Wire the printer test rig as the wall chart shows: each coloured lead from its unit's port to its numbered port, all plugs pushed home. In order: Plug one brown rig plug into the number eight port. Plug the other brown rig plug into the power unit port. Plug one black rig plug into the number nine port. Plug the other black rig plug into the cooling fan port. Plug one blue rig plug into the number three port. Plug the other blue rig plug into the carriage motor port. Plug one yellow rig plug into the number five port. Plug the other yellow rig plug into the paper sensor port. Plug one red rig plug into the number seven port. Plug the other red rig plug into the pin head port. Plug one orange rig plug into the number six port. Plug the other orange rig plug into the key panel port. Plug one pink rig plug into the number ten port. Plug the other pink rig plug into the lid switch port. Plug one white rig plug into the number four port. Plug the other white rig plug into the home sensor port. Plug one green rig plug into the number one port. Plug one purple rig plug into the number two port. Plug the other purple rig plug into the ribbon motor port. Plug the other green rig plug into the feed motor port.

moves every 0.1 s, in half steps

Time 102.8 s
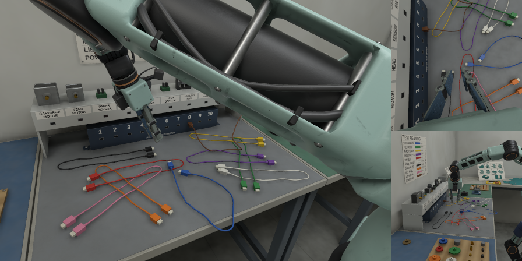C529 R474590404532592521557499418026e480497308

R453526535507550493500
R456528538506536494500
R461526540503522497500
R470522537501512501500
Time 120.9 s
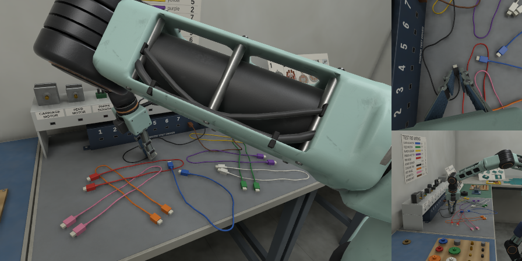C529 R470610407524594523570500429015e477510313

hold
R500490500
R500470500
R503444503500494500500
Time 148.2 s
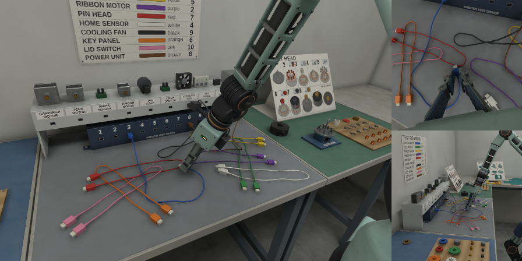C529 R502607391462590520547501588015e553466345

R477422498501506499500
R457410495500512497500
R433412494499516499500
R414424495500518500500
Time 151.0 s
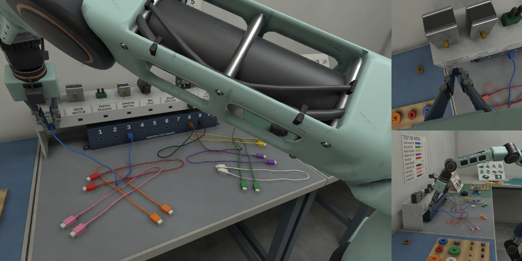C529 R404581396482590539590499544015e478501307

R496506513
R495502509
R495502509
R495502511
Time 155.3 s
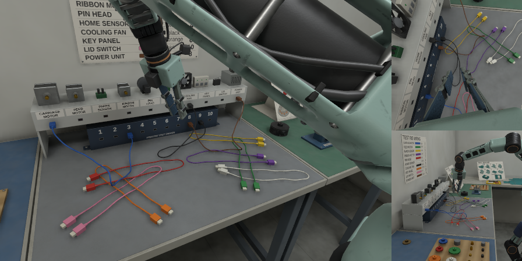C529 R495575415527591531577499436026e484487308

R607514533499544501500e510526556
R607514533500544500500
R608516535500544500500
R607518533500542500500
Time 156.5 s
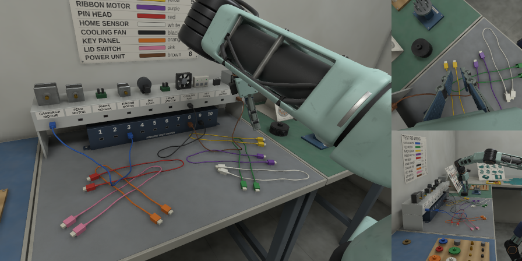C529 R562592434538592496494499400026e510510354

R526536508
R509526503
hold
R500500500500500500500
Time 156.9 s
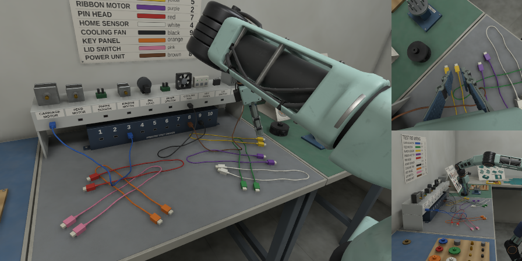C529 R565598435539592496492499400026e512513356

R500498500
hold
hold
R507514498
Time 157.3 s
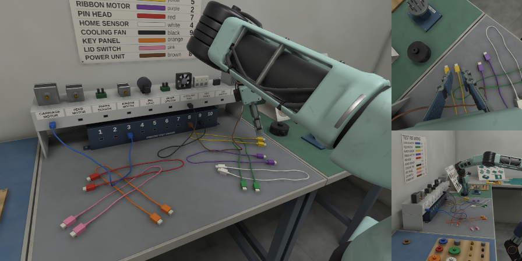C529 R565598435539592496492499400026e512513356

R514528497501502499500
R516542498500502497500
R510548498
R506542500
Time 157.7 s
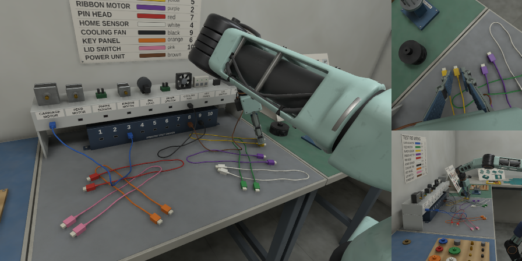C529 R568607435540592495491499400026e513518357

R503528500e499522501
R500512500
hold
hold
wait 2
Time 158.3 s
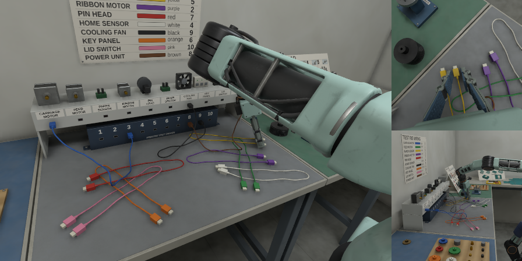C529 R568610435540592496491499400026e513521358

R500500500500500500474
hold
hold
hold
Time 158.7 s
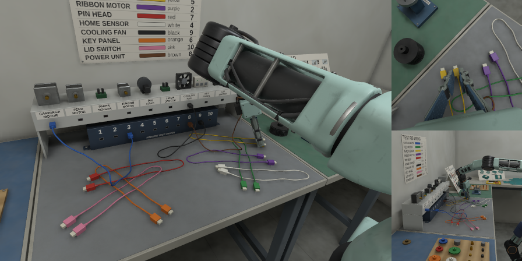C529 R568610435540592496491499400015e513521358

hold
hold
R500490500
R500470500
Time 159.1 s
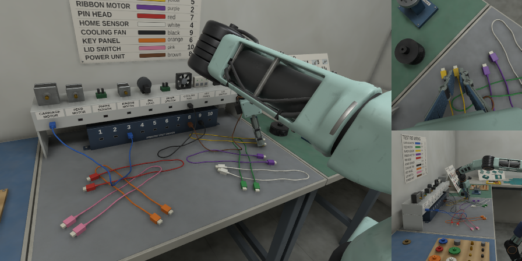C529 R568608435540592496491500400015e513520358

R493446499500488500500
R483428495500470500500
R466420492501456499500
R450422488500448497500
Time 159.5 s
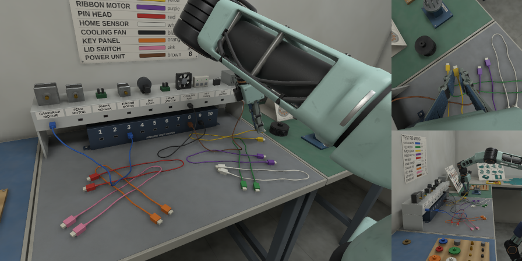C529 R563592434539592507516501401015e507507351

R436430486500444497500e456428436
R429440484499444499500e463434431
R420448485499444499500
R412452485499444499500
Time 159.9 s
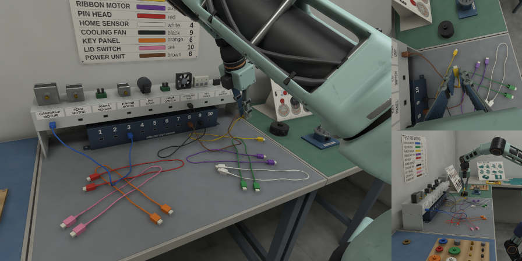C529 R546579430534591523556500417015e499491336

R406458485501444499500
R404466485500444500500
R402470486500444500500
R404476488500446500500
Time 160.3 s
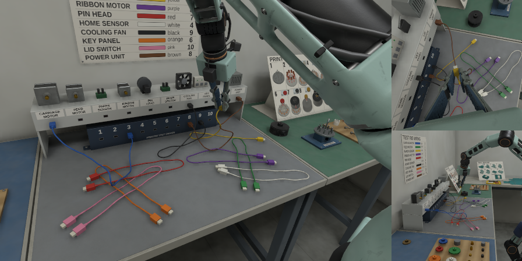C529 R525572428521591536586500449015e498478322

R399480489500444500500
R399484489499444501500
R401488494499444501500e517472486
R399492495500444500500e517478494
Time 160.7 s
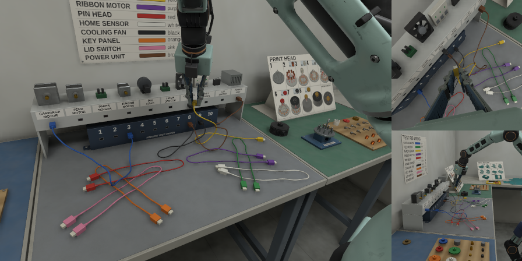C529 R503569426505591541599499489015e501470317

R401500496501444501500e524482507
R404508499500440503500
R411522506500442503500
R422540511501448501500
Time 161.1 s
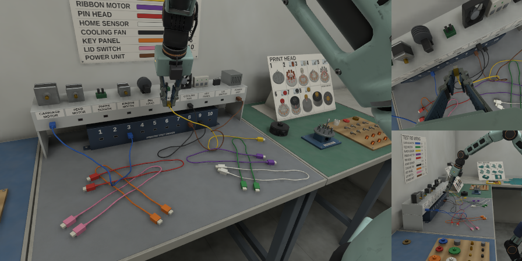C529 R482572426487591539595500532015e506468321

R439566514501460501500
R466594515499480501500
R488600513
R497590509501500501500
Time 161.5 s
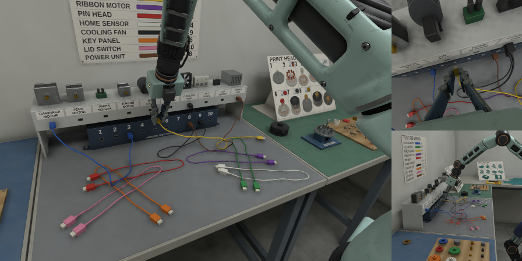C529 R475591429481591537589500545015e506477332

R502570504
R503552503
R500528503
R501512501
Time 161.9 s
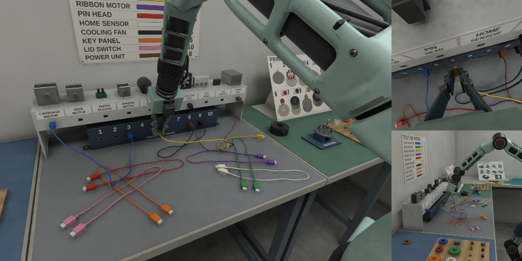C529 R475601430481591537589500545015e506483336

hold
hold
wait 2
R496500504
R495502509499500499500
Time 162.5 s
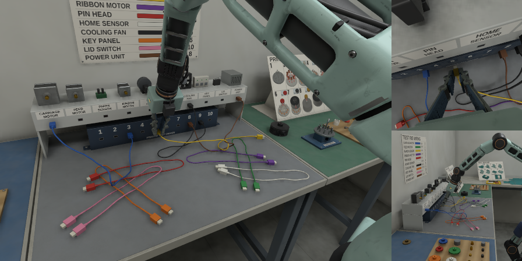C529 R475601431481591537589500545015e505483337

R493504510
R495506509
R495504509
R496504510
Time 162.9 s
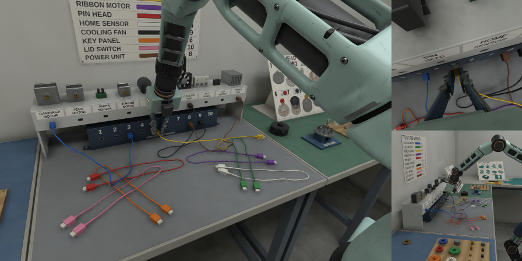C529 R474602433482591536589500545015e504486338

R495504511
R493502516
R490502519
R489502523
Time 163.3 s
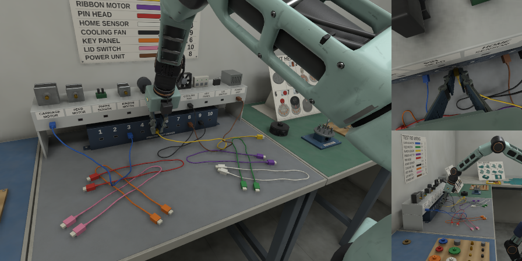C529 R473602434482592535589500545015e504488339

R489504520
R492502517
hold
R493502516
R496502507
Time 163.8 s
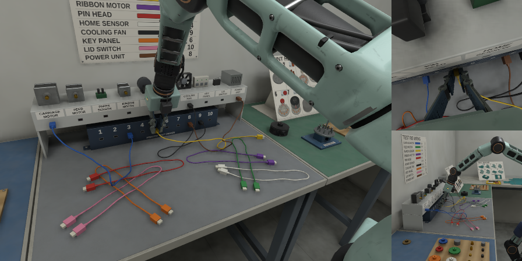C529 R473602435482592535589500545015e503489339

R500500500e496492490
R503500497e496492490
R503498494e500492494
R504498493
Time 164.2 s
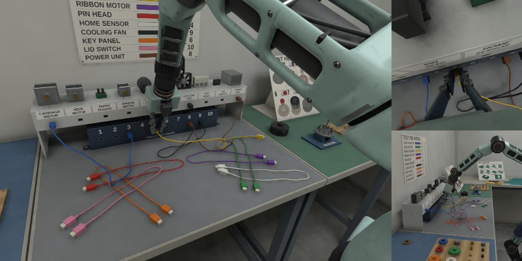C529 R473602434482591537589500545015e503488338

hold
hold
hold
hold
R504498493499500499511
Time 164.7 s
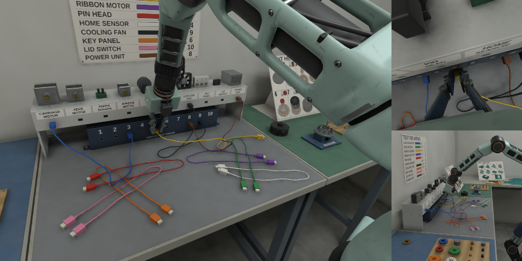C529 R473602434481591537589500545015e503488338

hold
hold
hold
R501490499
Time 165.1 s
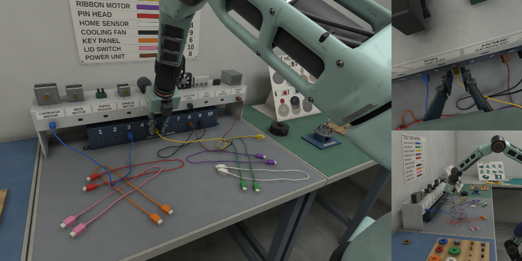C529 R473602433482591537589500545026e503487338

R503472494
R505446489501500501500
R510424481
R519414471500506500500
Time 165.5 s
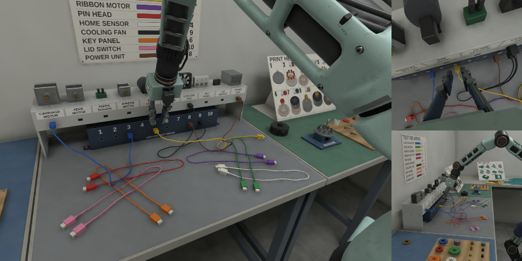C529 R475588430481591538590500544026e505479333

R536416460499516499500
R549434455499530499500
R559456462496548499500
R565474476496560499500
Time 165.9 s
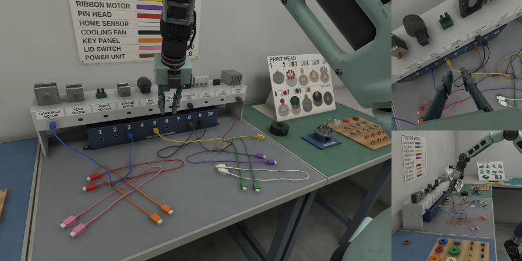C529 R486575422492591540598500518026e505468319

R568482487496562499500e454520459
R573488493496564499500e454530473
R574492501496562499500
R578496508496562499500
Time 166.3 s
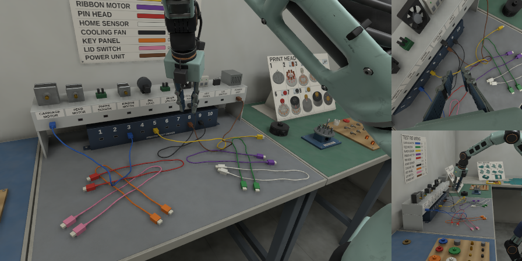C529 R502573421511593536596500471026e497473314

R579498513497560500500
R584502517497558500500
R587504522497558500500
R585508527497558500500
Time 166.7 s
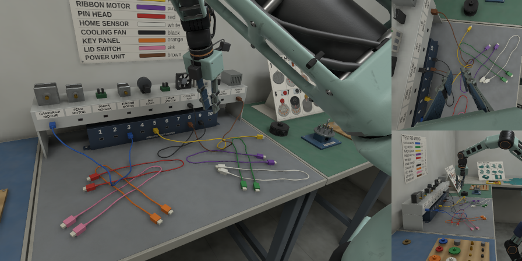C529 R521573425525593526573499432026e494481321

R588510529499558501500
R590512534500556503500e520550572
R590514536500554503500e530552576
R590520539497552503500e544552581
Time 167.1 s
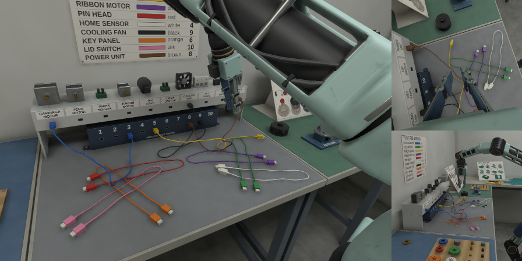C529 R540576432532594513538499408026e499492336

R590524542499552504500
R587530542500550503500
R581536542500548503500
R569540538501538501500
